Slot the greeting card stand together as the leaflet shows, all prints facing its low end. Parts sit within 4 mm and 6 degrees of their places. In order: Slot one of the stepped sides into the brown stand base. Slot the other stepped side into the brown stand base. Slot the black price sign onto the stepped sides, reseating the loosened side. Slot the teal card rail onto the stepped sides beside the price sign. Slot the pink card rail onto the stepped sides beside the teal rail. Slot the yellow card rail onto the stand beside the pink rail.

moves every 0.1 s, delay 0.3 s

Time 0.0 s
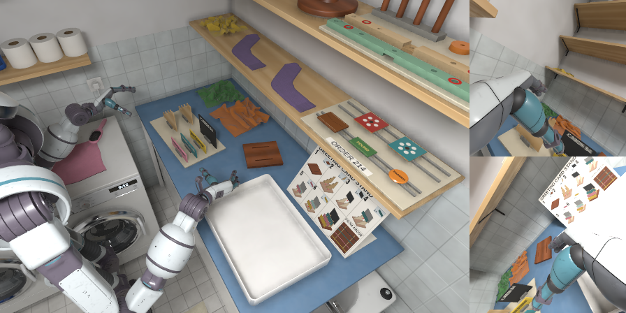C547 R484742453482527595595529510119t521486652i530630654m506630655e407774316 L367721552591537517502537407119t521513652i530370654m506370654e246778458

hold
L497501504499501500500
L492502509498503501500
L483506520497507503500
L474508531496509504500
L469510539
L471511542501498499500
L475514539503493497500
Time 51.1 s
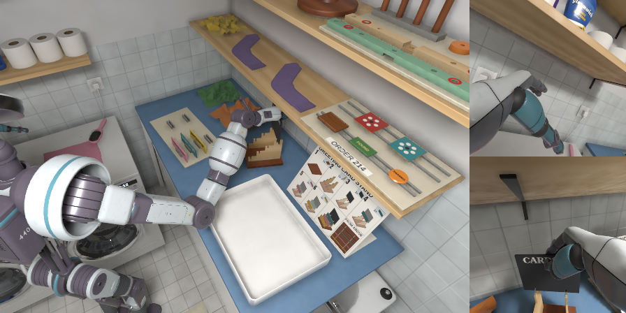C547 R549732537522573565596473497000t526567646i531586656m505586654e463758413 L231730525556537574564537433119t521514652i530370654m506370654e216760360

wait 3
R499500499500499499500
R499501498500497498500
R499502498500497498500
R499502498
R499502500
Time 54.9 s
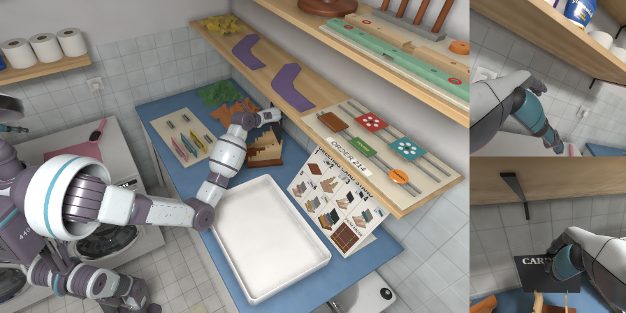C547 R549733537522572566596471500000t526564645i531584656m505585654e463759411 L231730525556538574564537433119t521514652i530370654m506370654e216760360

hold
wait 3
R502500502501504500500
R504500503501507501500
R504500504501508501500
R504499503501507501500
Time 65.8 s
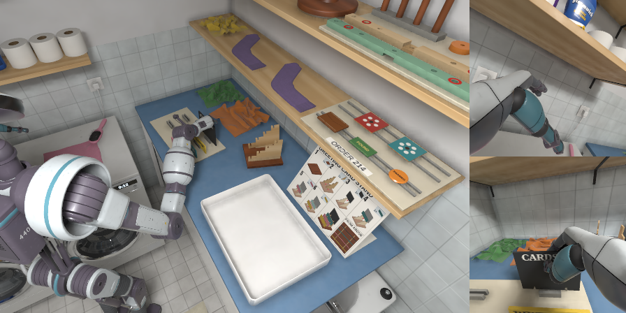C547 R458769564494574567589474537000t527563644i530582656m506584655e429778409 L231731526556538574564537433119t521514652i530370654m506370654e216760360

R500498499500499500500
R500498498500498500500
hold
R500501499
R500502500
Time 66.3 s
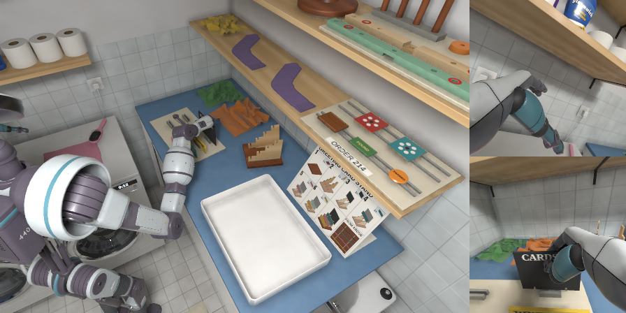C547 R458768563493574566589474538000t527563644i530582656m506584655e430778409 L231731526556537574564537433119t521514652i530370654m506370654e216760360

R500504500
R500506500
R500506500
R500506500
R499508500500500501500
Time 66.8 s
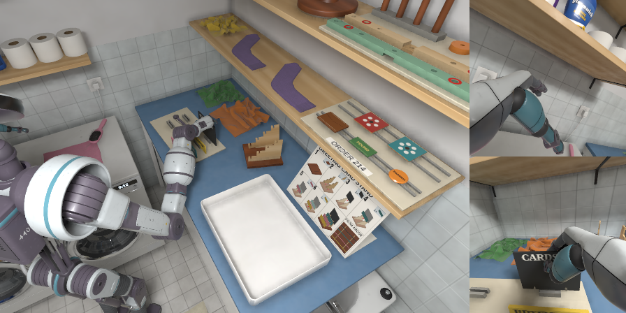C547 R458769563492574566588474539000t527563644i530582656m506584655e430778408 L231731526556538574564537433119t521514652i530370654m506370654e216760360

R500500500500500500500
R500498500
hold
hold
R500499500
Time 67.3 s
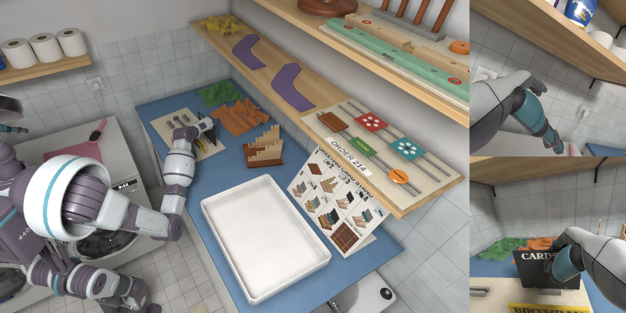C547 R458770563493574567588474539000t527563644i530582656m506584655e429778408 L231731525556538574564537433119t521514652i530370654m506370654e216760360

hold
R500499500
R499498499500500501500
R498498499
hold
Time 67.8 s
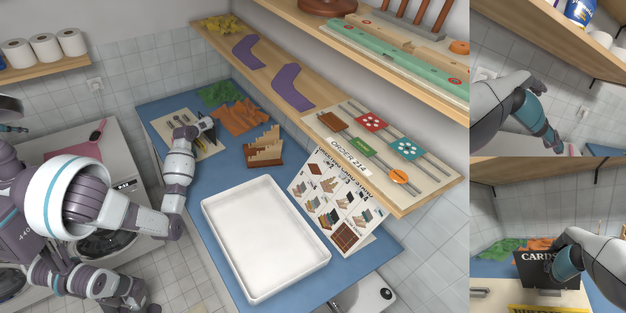C547 R458769563493574567588474539000t527563644i530582656m506584655e429778408 L231731525556537574564537433119t521514652i530370654m506370654e216760360

hold
R500502499
R500504500
R500505500
R500505500
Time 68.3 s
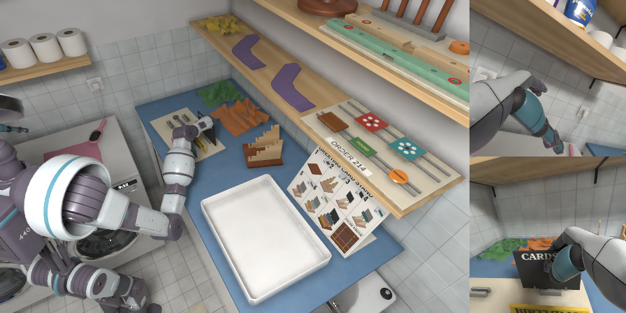C547 R457769563492574567589475539000t527563644i530582656m506584655e429778408 L231731525556537574564537433119t521514652i530370654m506370654e216760360

R500506499
R500508500
R500499500
R500496501
hold
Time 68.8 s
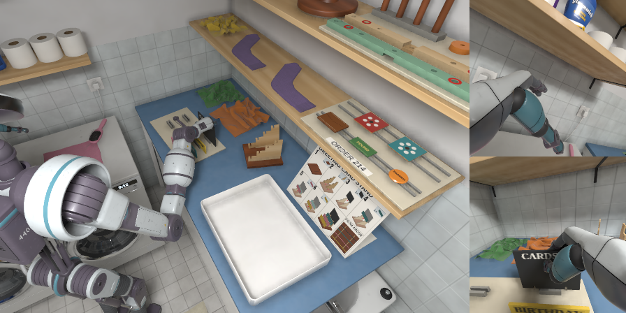C547 R457770563492574567589474539000t527564644i530583656m506584655e428779407 L231731525556537574564537433119t521514652i530370654m506370654e216760360

hold
hold
hold
R500498499
R500498500
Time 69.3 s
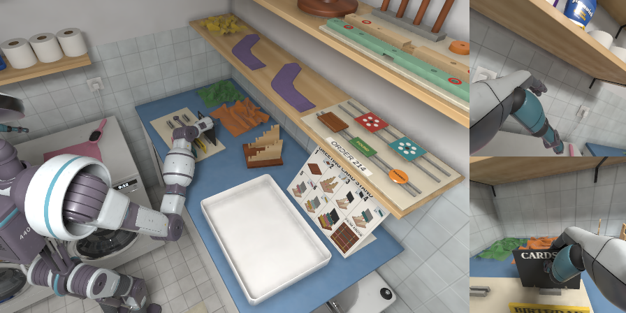C547 R458770563492574567589475539000t527563644i530582656m506583655e428779408 L231731526556538574564537433119t521514652i530370654m506370654e216760360

R500498500500499500500
R499500499 L500500500
R500500499500499500500
R500500499
hold
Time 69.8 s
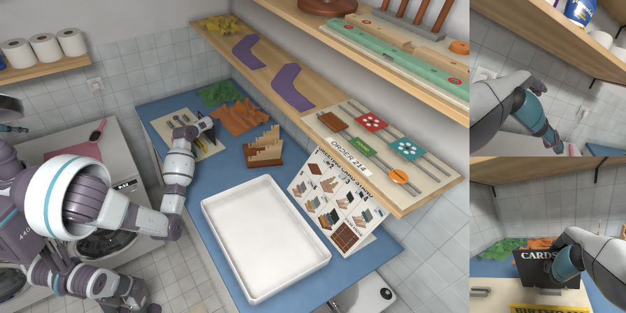C547 R457769563491574567588475539000t527563644i530582656m506583655e429778407 L231731526556537574564537433119t521514652i530370654m506370654e216760360

hold
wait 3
R500501500
R500502500
hold
hold
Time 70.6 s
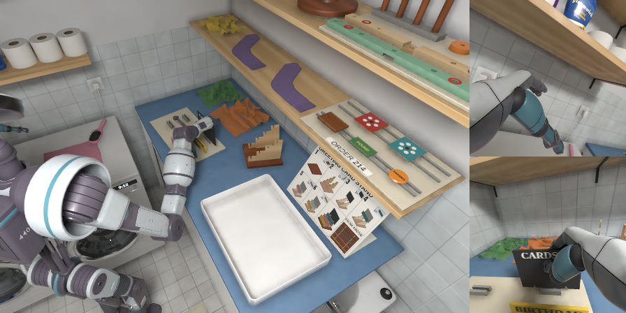C547 R457769562491574567588475540000t527563644i530582656m506583655e429778407 L231731526556537574564537433119t521514652i530370654m506370654e216760360

hold
R500500500
R500501500
hold
R500502500
hold
R500502500
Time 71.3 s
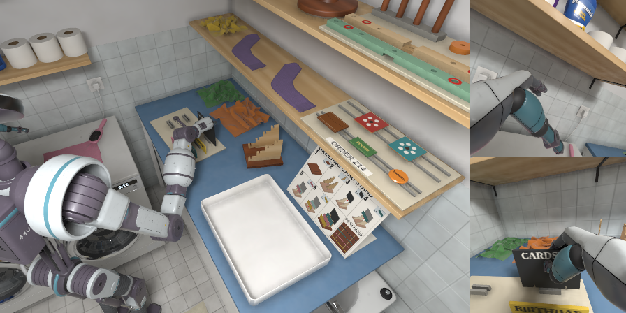C547 R457770563491574567588475540000t527563644i530582656m506583655e429779407 L231731526556538574564537433119t521514652i530370654m506370654e216760360

R500501500
R500502500
hold
hold
R500501500
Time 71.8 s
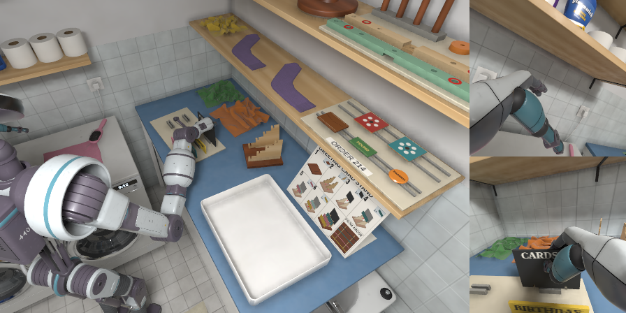C547 R457771563491574567588475540000t527563644i530582656m506583655e429779407 L231731525556537574564537433119t521514652i530370654m506370654e216760360

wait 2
R500499500
R501497500
R502496501
R502497502
hold
R500502500
hold
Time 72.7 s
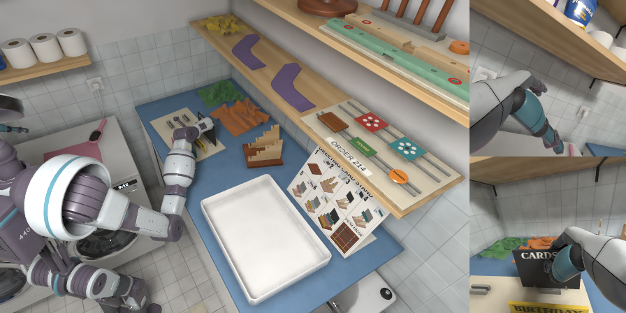C547 R458770563491574567588475540000t527563644i530582656m506583655e429778407 L231731526556537574564537433119t521514652i530370654m506370654e216760360

R500502500
hold
R500502500
hold
hold
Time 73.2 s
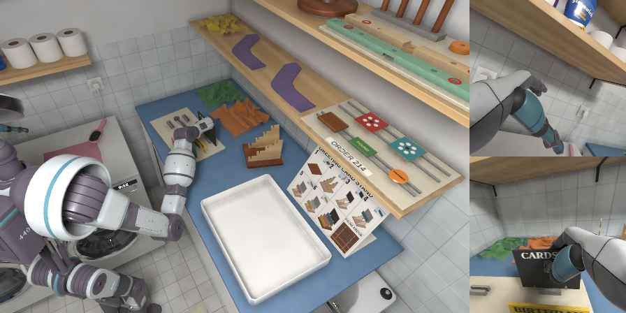C547 R458771563491574567588475540000t527563644i530582656m506583655e429778407 L231731526556537574564537433119t521514652i530370654m506370654e216760360

R500500500
hold
hold
R500502500
R500504499
R500506499
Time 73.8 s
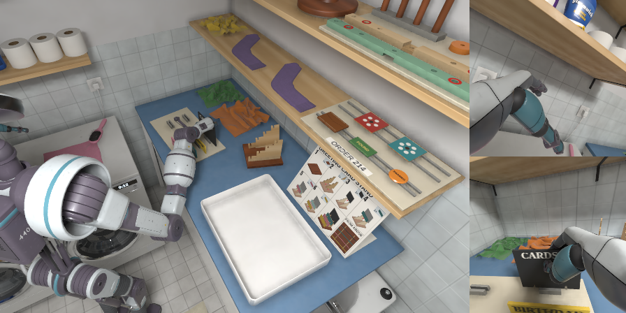C547 R458771563491574567588475540000t527563644i530582656m506583655e429779407 L231731526556537574564537433119t521514652i530370654m506370654e216760360

R500505500
R500505500
R500506500
R500507500
R500506500
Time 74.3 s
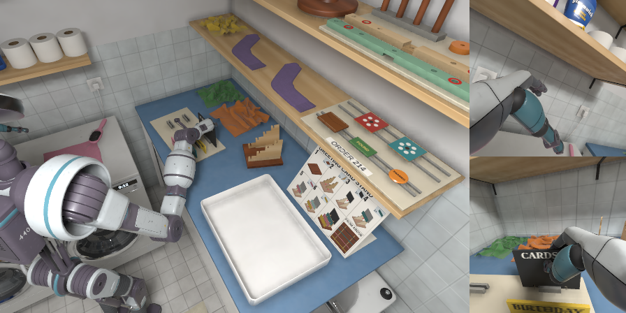C547 R458774563491574567588475540000t527563644i530582656m506583655e428779406 L231731526556537574564537433119t521514652i530370654m506370654e216760360

R500504500
R500503499
hold
hold
hold
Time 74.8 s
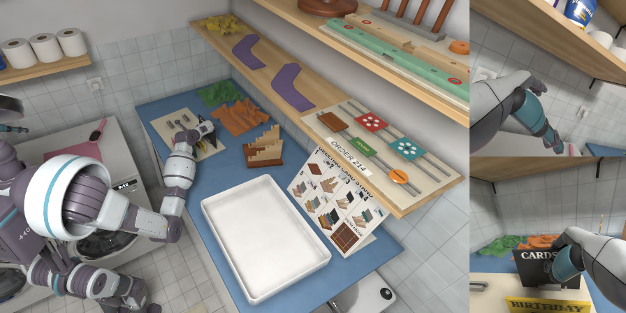C547 R458776563491574567588475540000t527563644i530582656m506583655e428779406 L231731525556537574564537433119t521514652i530370654m506370654e216760360

Rt496483507i500507500m500507500
R500502500t497486504i500506500m500506499
Rt499486504i500506500m500506499
R500499501t498486503i500505500m500505500
Rt496482504m500503501
Ri500502499m500501501
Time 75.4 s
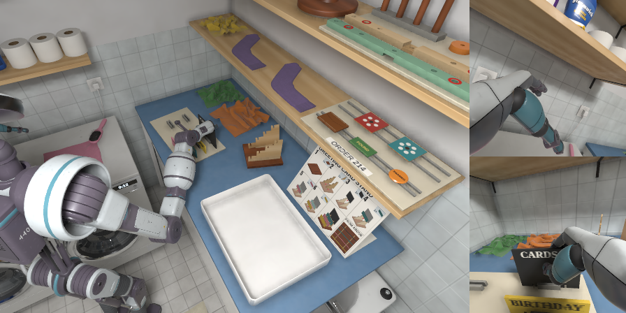C547 R458777563491574567588475540017t524551648i530588656m506589654e428780406 L231731526556538574564537433119t521514652i530370654m506370654e216760360

hold
Rt499498501
hold
hold
R501492498t501499500i499497500m500496500e507498499
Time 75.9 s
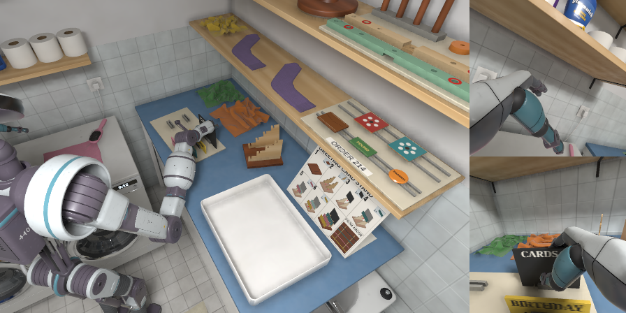C547 R458777563491574567588475540039t520532653i530591655m506592655e428779406 L231731526556537574564537433119t521514652i530370654m506370654e216760360

R503482495i499495500m500495500
R506466492m500495500
R509456489499499499500i500499500m500499500
R510452489495496495500t501505499i500498499m500499499
R513458491491493491500t501500500i500499500m500498500e541480508
R520468494489490488500t500501500i500498500m500498500
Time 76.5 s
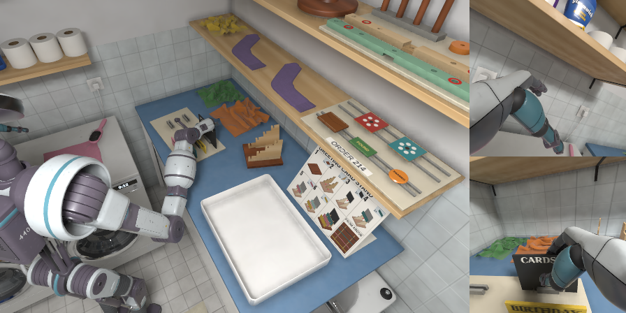C547 R460767561491574567588475540035t521531653i529587655m506587655e432778406 L231731526556537574564537433119t521514652i530370654m506370654e216760360

R527476496488489488500t501508498i500494499m500496499
R531485497488490488500t500499500i501500500m500499500
R532491498488490487500i500500501
R532496498488490487500i500502501
R531498499489490487500
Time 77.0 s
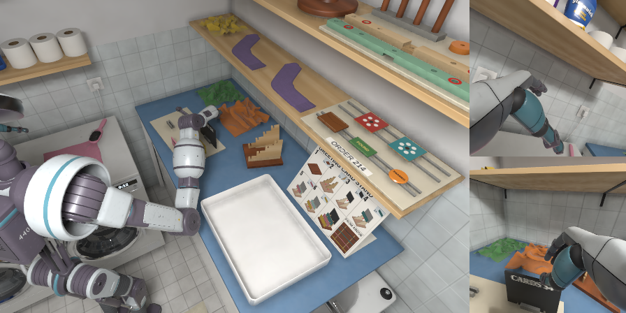C547 R470749556497585553576467556026t522537652i530582654m506584654e454766410 L231731525556537574564537433119t521514652i530370654m506370654e216760360

R531499499489490488500
R530500499490490488500
R529500499490490487500
R528501499490490487500
R529500499490490487500
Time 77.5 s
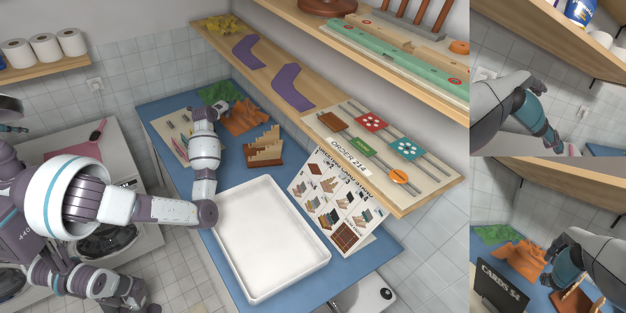C547 R486748555510593536556465575032t522532653i530584655m506584654e471753410 L231731525556537574564537433119t521514652i530370654m506370654e216760360

R529499498490490487500
R529500498490490487500
R529499498491489487500
R529500498491489487500
R530498498491489487500
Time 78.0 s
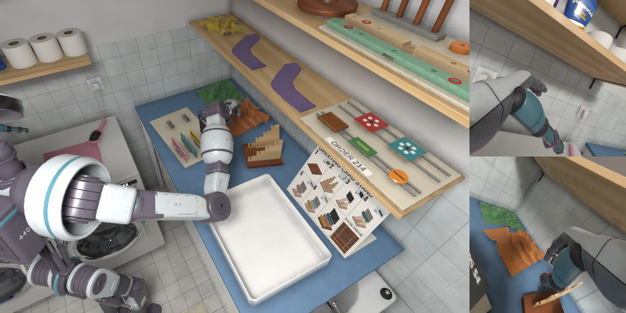C547 R502748554528593522533469589032t522532653i530584655m506584654e482741409 L231731526556537574564537433119t521514652i530370654m506370654e216760360

R531498498491489487500
R532498497491489488500
R533499497491489488500
R534498497491489488500
R535498498491488487500
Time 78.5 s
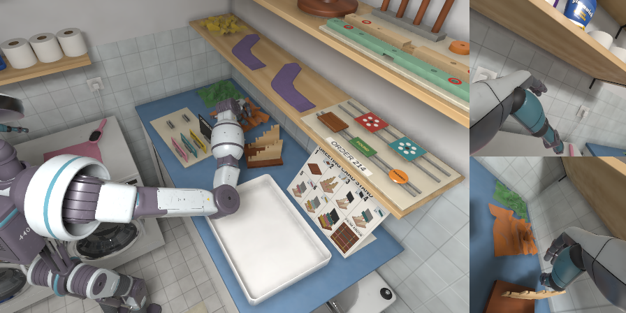C547 R519747553547587514508480598032t522532653i530584655m506584654e490730409 L231731526556537574564537433119t521514652i530370654m506370654e216760360

R537499498491488487500
R537504498491489489500
R533509499492491490500
R520513500495494494500
R507514500
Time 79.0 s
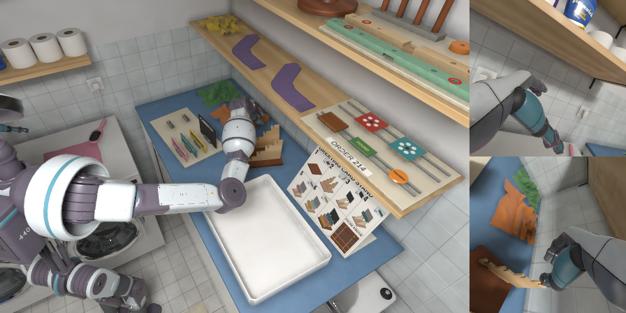C547 R538746552563576512484497599032t522532653i530584655m506584654e495721409 L231731525556537574564537433119t521514652i530370654m506370654e216760360

R500510500500499499500
R500505499
R500501500
hold
hold
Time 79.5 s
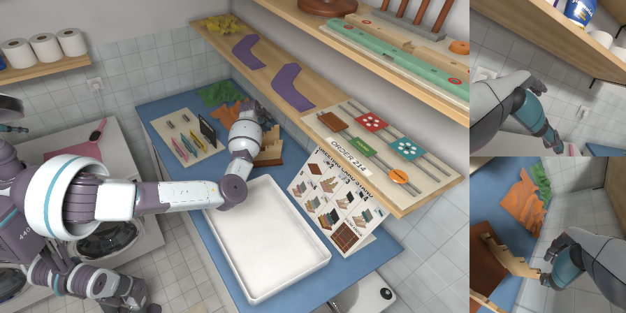C547 R545752552568572513477505597032t522532653i530584655m506584654e495720410 L231731526556538574564537433119t521514652i530370654m506370654e216760360

hold
R500505499502500499500
R500513497503500499500
R500526497
R500533499
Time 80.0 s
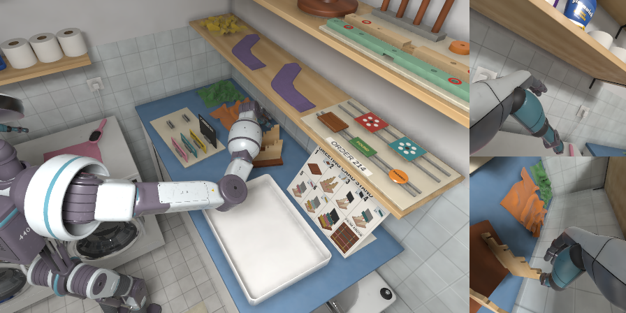C547 R545752552568572513477504597032t522532653i530584655m506584654e495721409 L231731526556538574564537433119t521514652i530370654m506370654e216760360

R499536501e495510499
R500533500
R500522500
R500514500
R499506500
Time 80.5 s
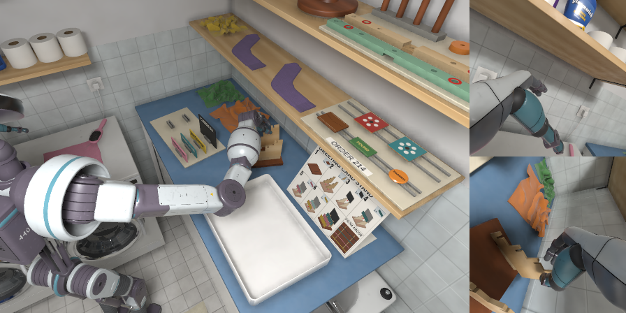C547 R545767552569571514477502597032t522532653i530584655m506584654e493726408 L231731526556538574564537433119t521514652i530370654m506370654e216760360

hold
hold
hold
Rt501508501i500492500m500492500
Rt502517499i501490500m500489500
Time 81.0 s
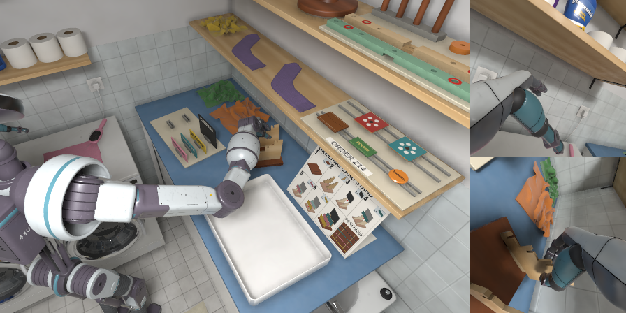C547 R545772551569571515477502597032t522532653i530584655m506584654e492727408 L231731526556537574564537433119t521514652i530370654m506370654e216760360

Rt502519498i501489499m500489499
Rt502515498i500487498m500488498
Ri499488497
Rt501509498i499486496m500491498
Rt501516496i499483494m501489496
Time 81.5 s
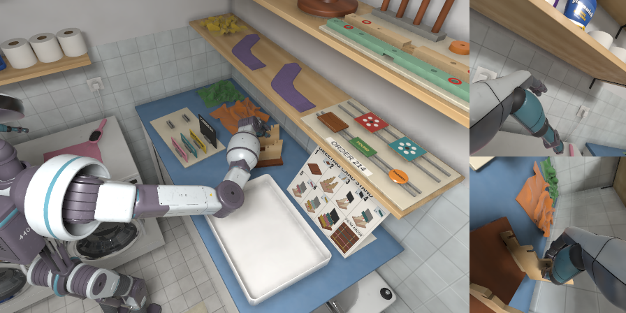C547 R545772551569571515477502597002t524549652i531572654m506571654e492727408 L231731525556537574564537433119t521514652i530370654m506370654e216760360

Rt501522493i499482492m501487494
Rt502529489i499482492m501487492
Rt502533486i499482492
Rt502535484
hold
hold
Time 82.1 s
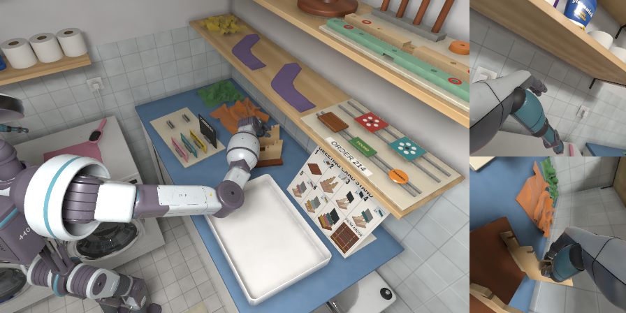C547 R545772551569571514477502597000t524548654i530568654m506567654e492727408 L231731525556537574564537433119t521514652i530370654m506370654e216760360

R500497500
R500494500
R501490501
R500490500
R498492500500500503500
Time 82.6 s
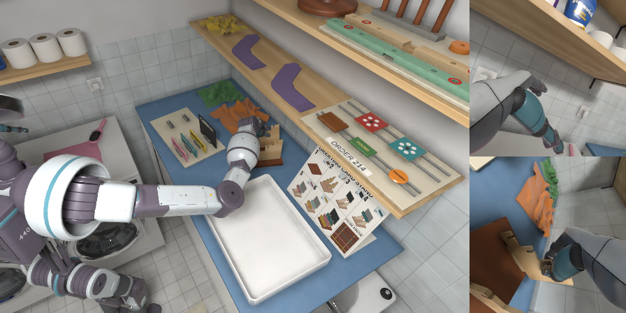C547 R545772551569571514477503597000t523549653i530569654m506568654e493727408 L231731525556538574564537433119t521514652i530370654m506370654e216760360

R497497500499500506500
R497500500499500508500
R497501500499500508500
R498501500
R500500500500500502500
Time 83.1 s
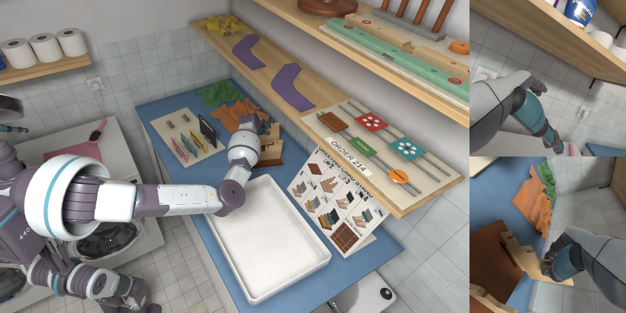C547 R544768551565575514477502597000t523549653i530570654m506568654e493725408 L231731525556537574564537433119t521514652i530370654m506370654e216760360

hold
hold
hold
hold
R499501499499500501500
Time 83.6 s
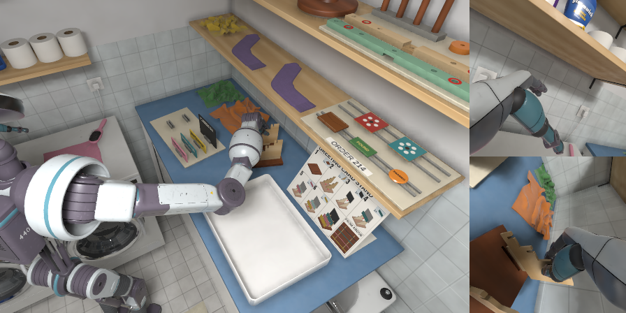C547 R543769551560579514477501597000t523549653i530570654m506568654e494725409 L231731526556537574564537433119t521514652i530370654m506370654e216760360

R498503499497500501500
R499503499497500501500
R499503500
R500502500
R500503500
R500503500
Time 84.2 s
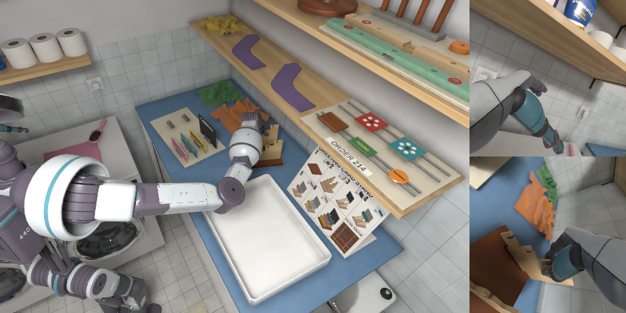C547 R543770551559580511477504597000t523549653i530570654m506568654e493724410 L231731526556538574564537433119t521514652i530370654m506370654e216760360

R500504500
R500505500
R500505500
R500506500
R500506499
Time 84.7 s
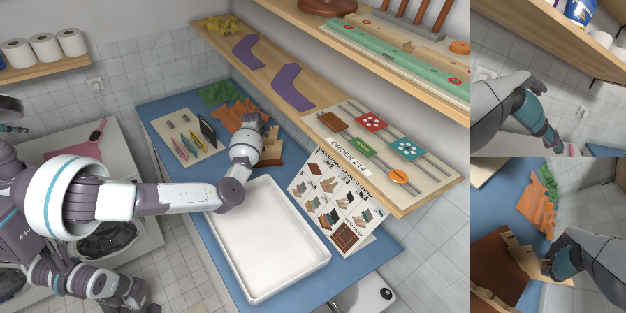C547 R543772551559580511477504597000t523549653i530570654m506568654e493725410 L231731526556537574564537433119t521514652i530370654m506370654e216760360

R500506499
R500505500
hold
hold
hold
